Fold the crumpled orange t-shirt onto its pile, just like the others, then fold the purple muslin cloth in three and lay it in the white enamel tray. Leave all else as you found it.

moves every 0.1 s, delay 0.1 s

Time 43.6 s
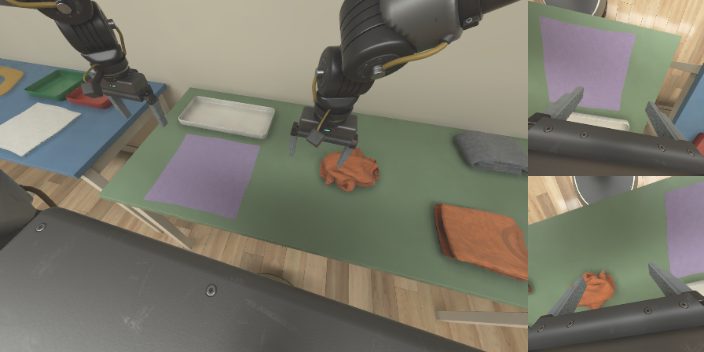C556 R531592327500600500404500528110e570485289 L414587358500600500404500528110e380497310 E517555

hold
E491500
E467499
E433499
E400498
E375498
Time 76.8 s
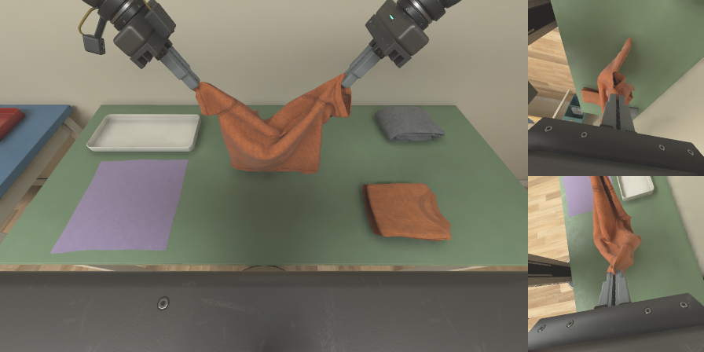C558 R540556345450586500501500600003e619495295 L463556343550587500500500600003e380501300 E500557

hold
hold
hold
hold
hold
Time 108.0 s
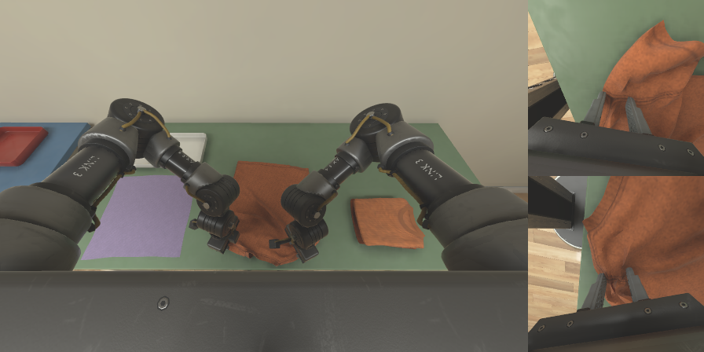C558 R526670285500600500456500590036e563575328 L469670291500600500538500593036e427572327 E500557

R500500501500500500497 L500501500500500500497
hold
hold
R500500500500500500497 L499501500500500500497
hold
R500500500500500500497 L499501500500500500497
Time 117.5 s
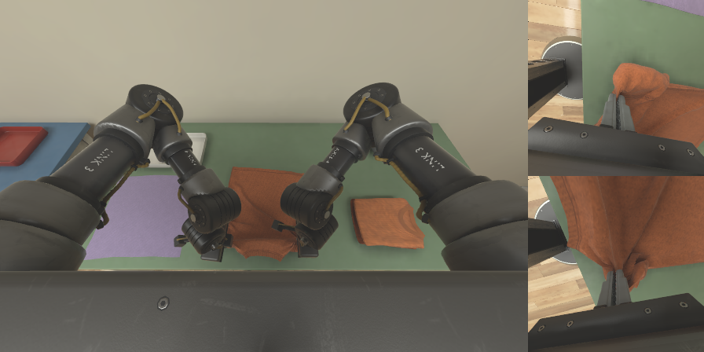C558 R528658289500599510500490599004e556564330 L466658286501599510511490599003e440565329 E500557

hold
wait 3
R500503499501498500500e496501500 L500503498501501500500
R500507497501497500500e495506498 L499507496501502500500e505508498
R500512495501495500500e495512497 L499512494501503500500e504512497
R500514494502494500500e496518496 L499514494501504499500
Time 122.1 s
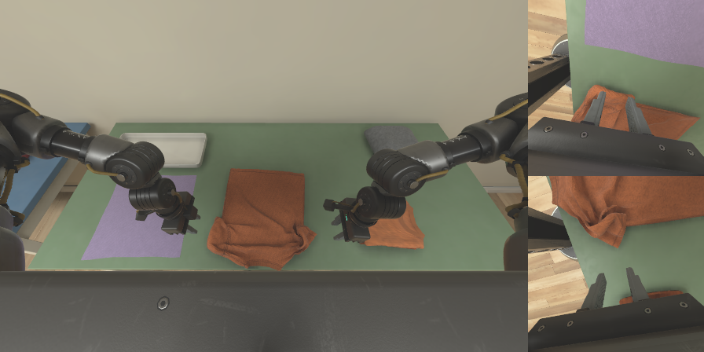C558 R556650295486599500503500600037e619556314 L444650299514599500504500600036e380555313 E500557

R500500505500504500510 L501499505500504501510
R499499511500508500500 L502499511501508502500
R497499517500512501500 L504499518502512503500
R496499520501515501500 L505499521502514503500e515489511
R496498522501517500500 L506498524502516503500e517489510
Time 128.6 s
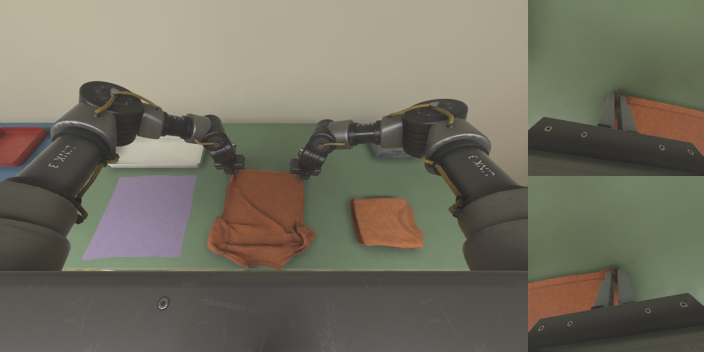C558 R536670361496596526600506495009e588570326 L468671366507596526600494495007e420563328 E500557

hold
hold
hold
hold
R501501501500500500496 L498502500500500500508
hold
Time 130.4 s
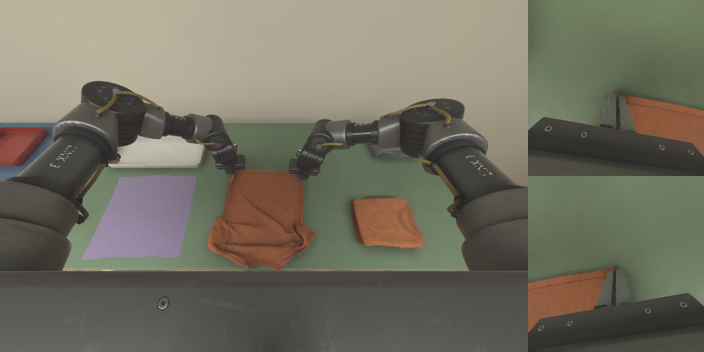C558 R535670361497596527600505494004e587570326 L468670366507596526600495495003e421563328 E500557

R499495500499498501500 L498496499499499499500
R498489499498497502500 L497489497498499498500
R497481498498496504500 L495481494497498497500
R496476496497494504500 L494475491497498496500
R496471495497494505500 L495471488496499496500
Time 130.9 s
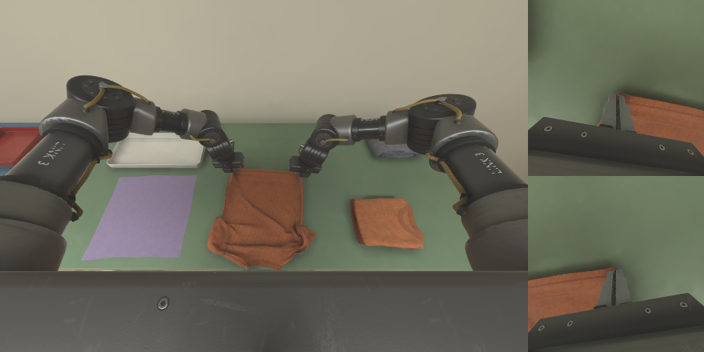C558 R534665360492597524600509498004e589567326 L467665364509597523600491497003e417560328 E500557

R497469493496496505500 L496469486496499496500
R498466490496498505500 L497467483496500495500e480475497
R500465486496498505500e515475498 L497466480496500495500
R500462480496499505500e517474496 L497462476496501495500
R499460477496499505500 L498459473496501495500
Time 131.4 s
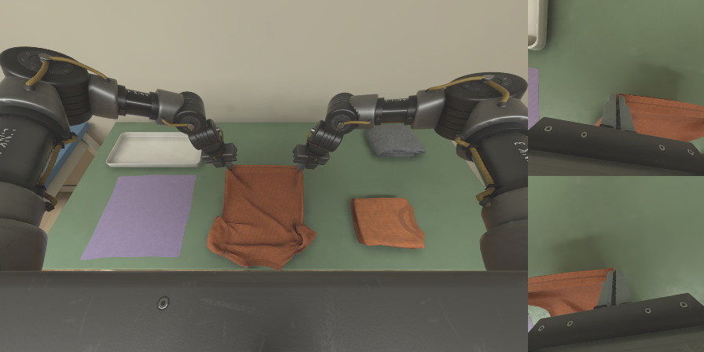C558 R533647355482597517598518504004e597556325 L465647356517597517598483498003e405548326 E500557

R500459473496499505500 L498459471496501495500
R500458472496499505500 L499458471496501495500
R500457472496499505500 L499457470496501495500
R500457472496499504500 L499457471496501496500
R500456474496499504500e515472490 L499457473495501495500
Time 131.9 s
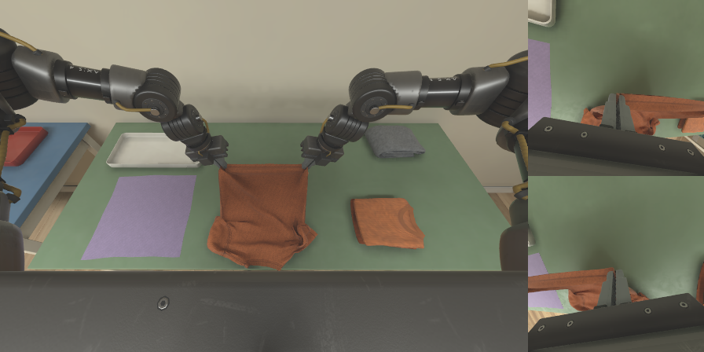C558 R533626341473596511596526503004e608544321 L464626341526596511596474498003e393535320 E500557

R500457476496499505500e515472488 L499457475495500495500
R500457478496500504500 L499456477496500496500
R500458480495500503500 L500457479496500497500
R500456482495500503500 L500457481496501498500e489470484
R501456482496500503500 L499457481495500498500
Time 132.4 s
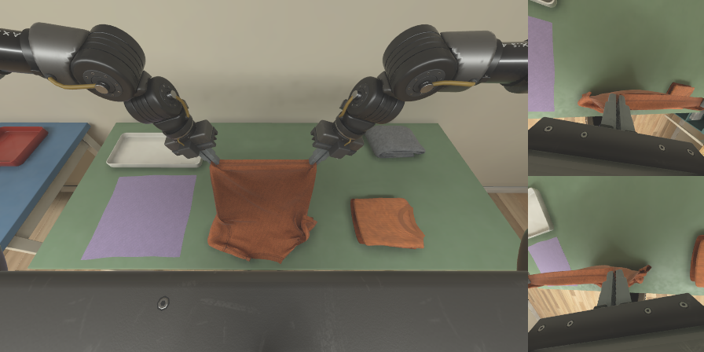C558 R533604330467594504594533502004e615530316 L464604329533594505594467500003e385522313 E500557

R500456482496500503500 L500456481495500497500
R500455482496500503500 L499455482496500497500
R500455482496500502500 L499455483496501497500
R500455483496500502500e507474484 L499455483496500497500e491477479
R500455484495500503500e507475483 L500455484496500498500e492477479
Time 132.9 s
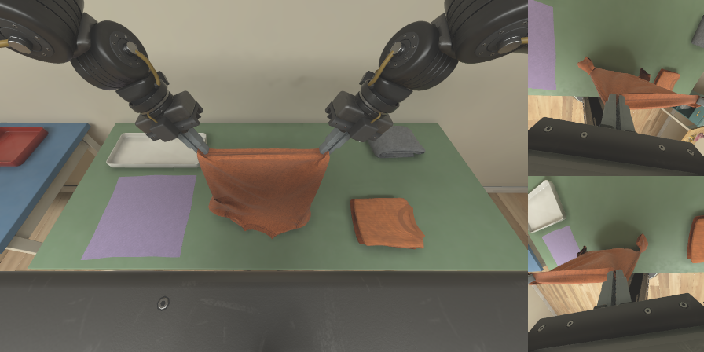C558 R534581321463593499593537499004e620518309 L464581320537593498593463502003e379509303 E500557

R500454484495499503500 L500454485496500498500e493479480
R501454485496499503500 L501455485495500497500e493483481
R501454486496500503500 L500455486496500497500
R500463489 L499464489497501498500
R499474492498500501500 L499474493498501499500
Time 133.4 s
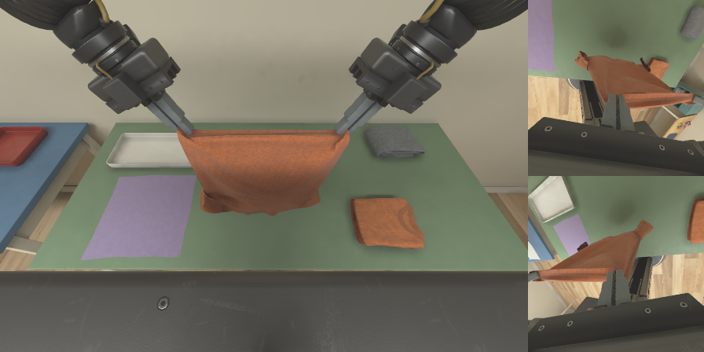C558 R534558313458590492591542497003e623506300 L464558312542591493591459505003e375499293 E500557

R500487497 L500487497498500499500
R500496500
R500500501499500500500
hold
hold
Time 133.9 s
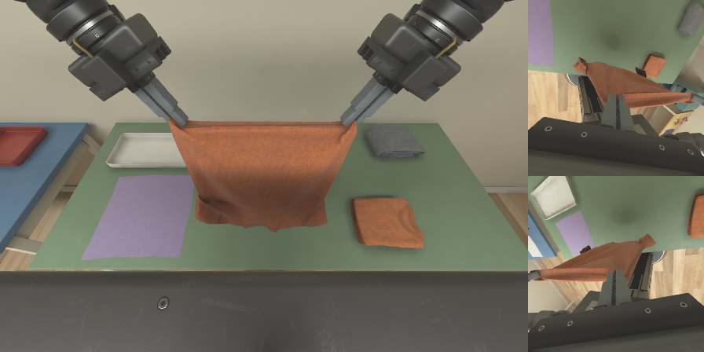C558 R534553311458590490591542496003e623503298 L464553311543590491590458505003e375497290 E500557

hold
hold
hold
hold
hold
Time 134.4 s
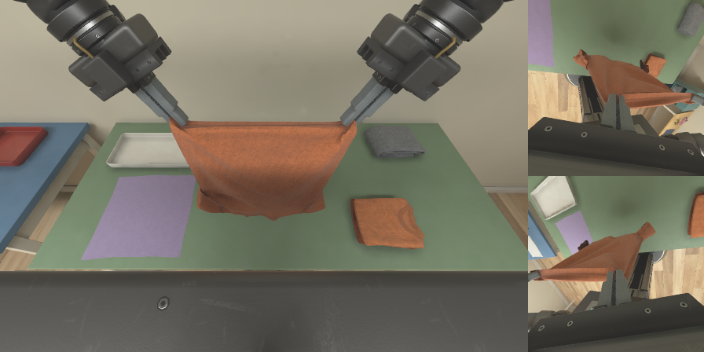C558 R534553311458590490591542496003e623503298 L464554311543590491590458505003e375497290 E500557

hold
hold
hold
hold
hold
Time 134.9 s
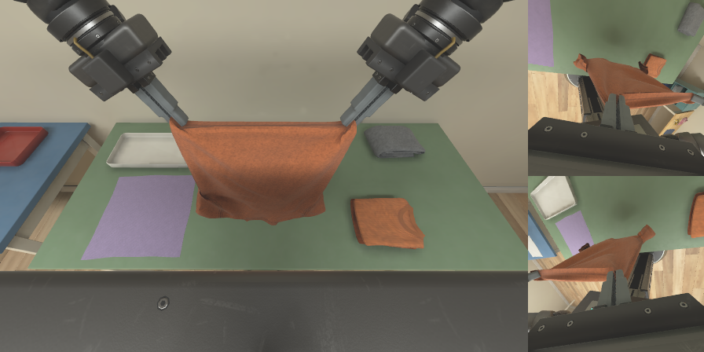C558 R534553311458590490591542496003e623503298 L464554311543590491590458505003e375497290 E500557

hold
hold
hold
hold
hold
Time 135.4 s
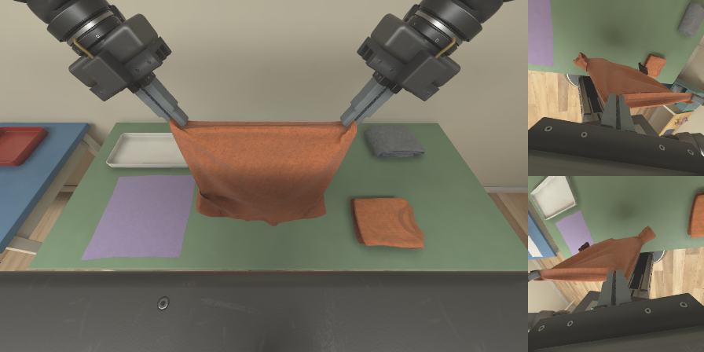C558 R534553311458590490591542496003e623503298 L464554311543590491590458505003e375497290 E500557

hold
hold
hold
hold
hold
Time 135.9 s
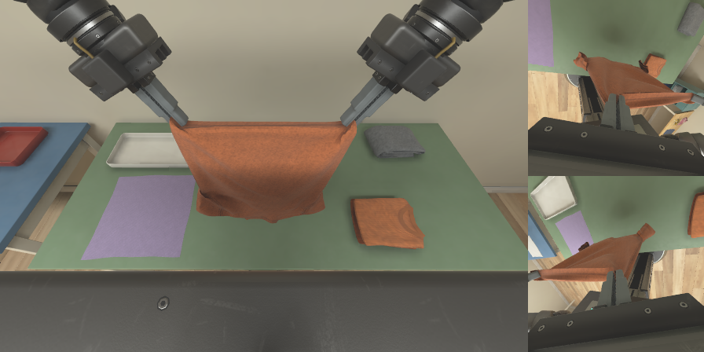C558 R534553311458590490591542496003e623503298 L464554311543590491590458505003e375497290 E500557

hold
hold
hold
hold
hold
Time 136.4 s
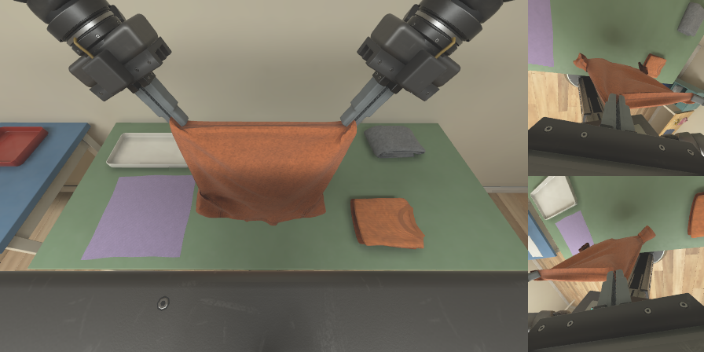C558 R534553311458590490591542496003e623503298 L464554311543590491590458505003e375497290 E500557

hold
hold
hold
hold
hold
hold
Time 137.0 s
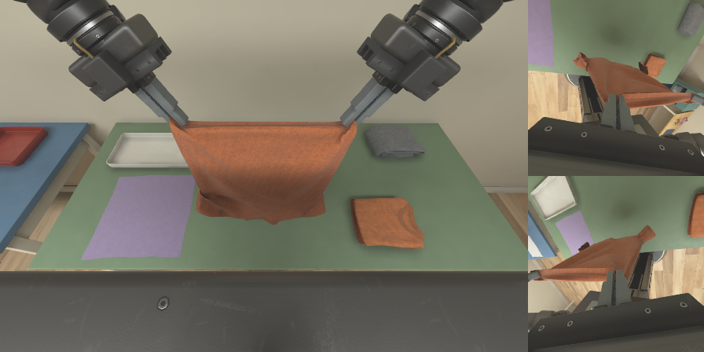C558 R534553311458590490591542496003e623503298 L464554311543590491590458505003e375497290 E500557

hold
hold
hold
R501500491498500500500 L499499491497500500500
R501500481495500500500 L499499481495500500500
R501500470492500500500 L500500470492500500500
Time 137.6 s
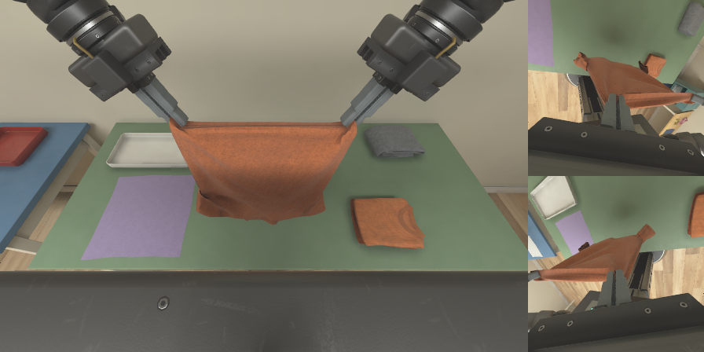C558 R534553310458590490591542496003e623504298 L464553310543590490590458506003e374497290 E500557

R500500464490500500500 L500501464490500500500
R500502463488500500500 L499502463488500500500e492506496
R500503465488499500500 L499503465488501500500
R501504468487499500500e508509498 L499503468488501500500
R501504471488500500500 L499504472488500500500
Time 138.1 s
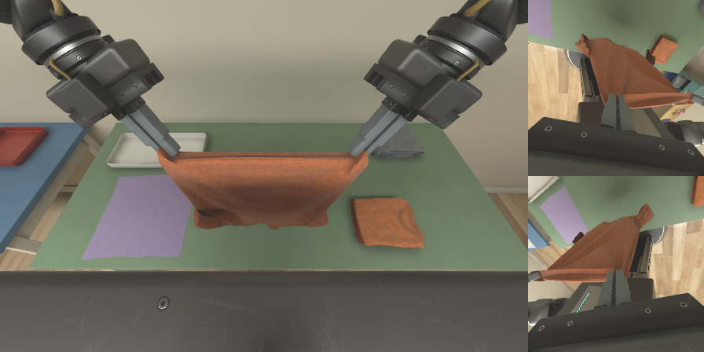C558 R534554294458587475591540489003e626507297 L464554293543587475590459513003e371500289 E500557

R501504475488500500500 L500505475487500500500
R501504478488500500500 L500505478488500500500
R500505483488500501500 L500505482488500500500
R500507487488500501500 L499506487488500500500
R501508492490500500500 L499508492490500500500
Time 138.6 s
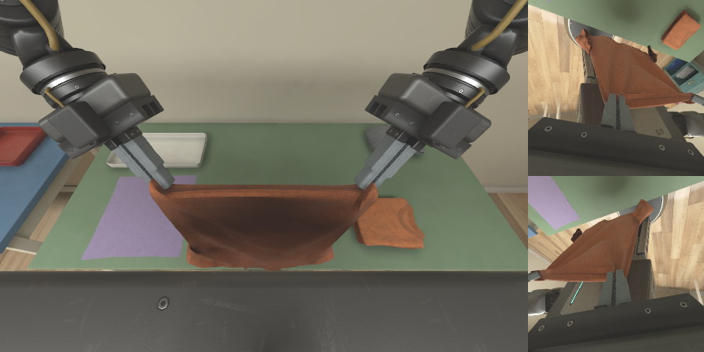C558 R534557282458580457591537481003e629513298 L464557281543580458590463521003e368506291 E500557

R501510496493500500500 L500511496493500500500
R500515498 L500516498
R500521499 L499521499e500507505
R501525500 L499525501
R501528501 L500527502
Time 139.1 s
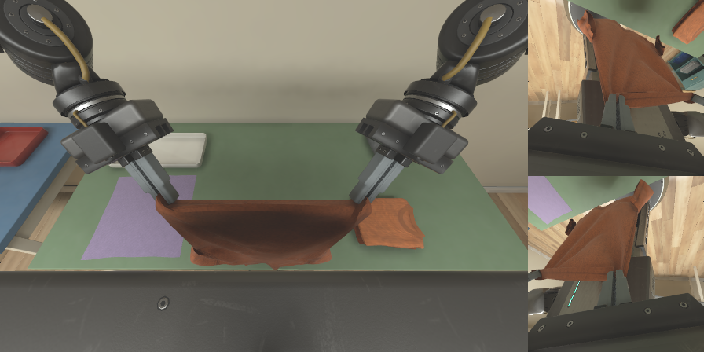C558 R534563279457575449590536477003e630520300 L464564279543575450590465525003e368511294 E500557

R501528503501500499500 L500528503501500500500
R501527506502500499500 L499527505502500501500
R500526509504499499500e495505507 L499527509504501501500
R500526513506499499500 L499526513506501501500
R501526519507499498500 L499526519507501502500
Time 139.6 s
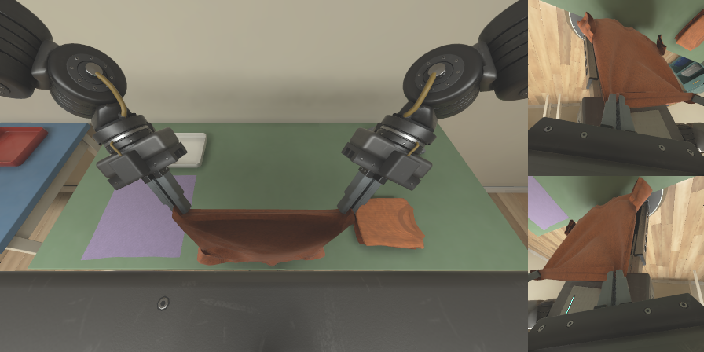C558 R534577282458576451591536478003e628526304 L464577281542577451591465523003e370517299 E500557

R501527524507500498500 L500526524507500502500e510504511
R501527528507500498500 L500527527506500502500e510505512
R501527529506499498500 L500527529506500501500e510508511
R500526529506499498500 L500527529507501501500
R500527529507500498500 L499527529507501502500
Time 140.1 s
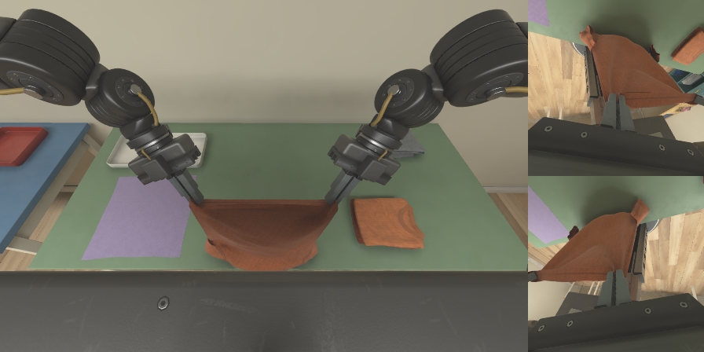C558 R534591294461582459592535483003e623530309 L464591293540582459592465518003e375521305 E500557

R500527528507500499500 L499527528506501502500
R501527527506499499500 L499527527506500502500
R502526528506499498500 L500526528506500502500
R501527528506500498500 L500527529506500502500
R500527529506500498500 L499527529506500502500
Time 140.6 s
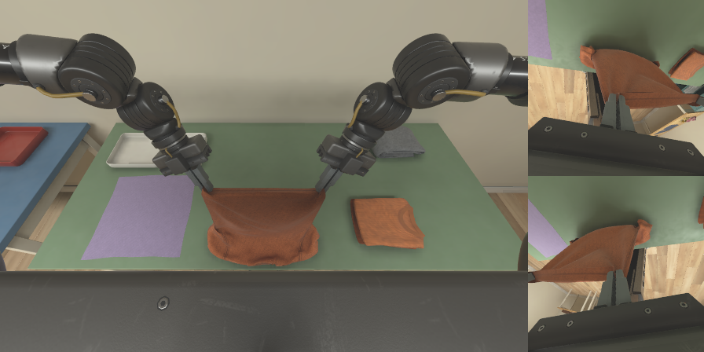C558 R534605308463587467593535488003e619536314 L464605308537587468593466513003e380526311 E500557

R500528530506500498500 L499528530506500502500e513509510
R501527531506500498500 L500527530506500502500
R501527531506499498500e489507509 L500527530506501502500
R501527531506499498500 L500527531506501502500
R500526530506500498500 L499527530506500502500
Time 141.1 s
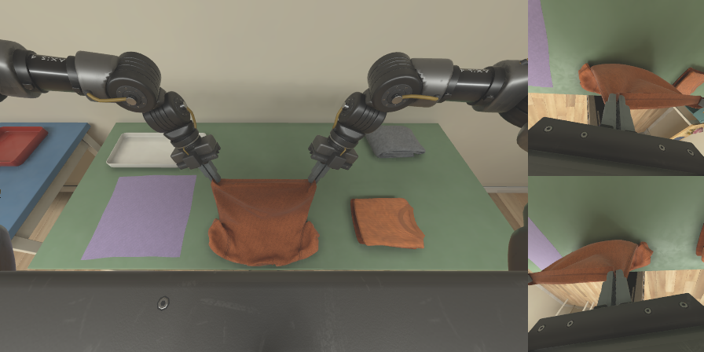C558 R533619323466591475594533492003e613542318 L464619323534591476594467510003e387532317 E500557

R500527529506500498500 L499528530506500502500
R500527530506500498500 L500528529506500502500
R501528529505500497500 L500527529505500503500
R501528529505500497500 L500528528504500503500
R501528528504499497500 L500528529504500503500
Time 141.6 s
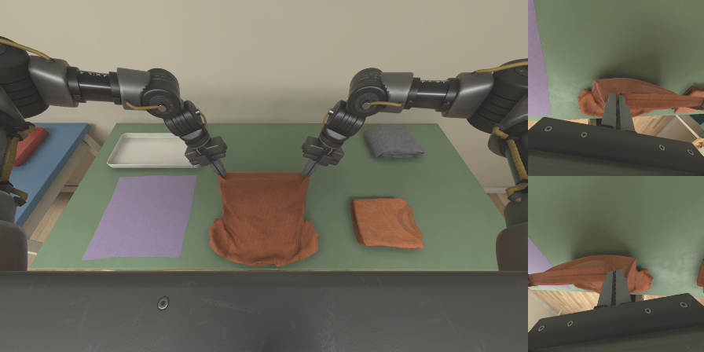C558 R533633338469594483595531495003e606548322 L464633338531594484595470506003e394540321 E500557

R500528529504499497500 L499529528504500503500
R500528529504500496500 L499528528504501503500
R500528528504500496500 L499528528504501503500
R501528527504500497500 L500527527504500503500
R501527526504500497500 L500527526504500504500
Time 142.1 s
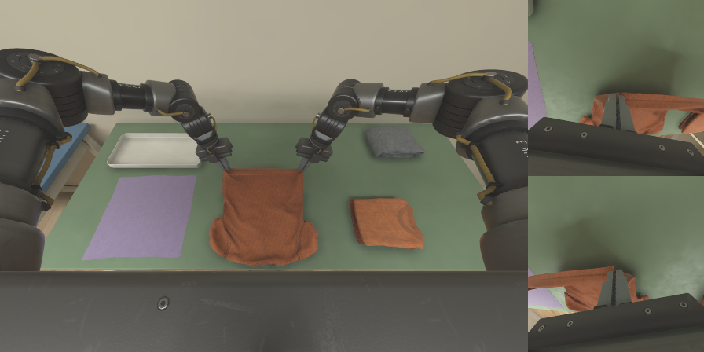C558 R533647352474596488597526497003e596555326 L464647352527596489596474503003e404548326 E500557

R501525524504499497500 L500526524504500504500
R500523522504499497500 L500524522504500503500
R500522519504500497500 L499523519504500503500
R500521517505500497500 L499521517504500503500
R501519515505500497500 L499519515504500503500
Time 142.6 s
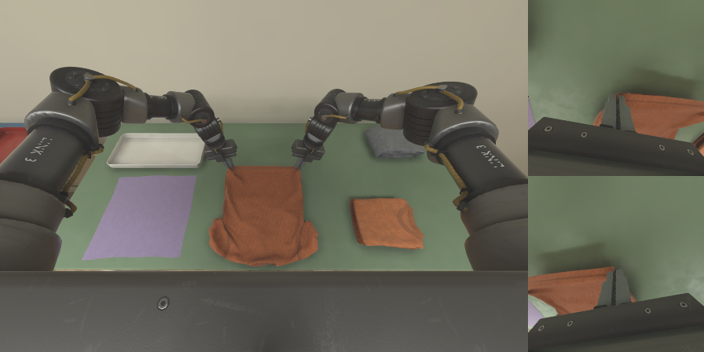C558 R533660364478597494598522499003e585563328 L464660364522597494598478502003e415557328 E500557

R501517513504500497500 L499517513504500503500
R501512510 L500513510
R500508506502500498500 L500508506502500502500
R501504503 L499504502
R501501501
